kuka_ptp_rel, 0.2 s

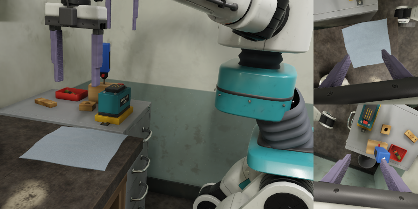R joints 114 13 -94 62 -70 103 -63, 532 -84 291, 0 0 -100, 92 38 0, 80. L joints 107 62 -96 109 -79 96 -34, 425 302 178, 0 0 -100, -99 -17 0, 84. Torso joints 269. Base. Camera -1 836 329, 36 -89 -29, -92 -40 7

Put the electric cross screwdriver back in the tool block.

END
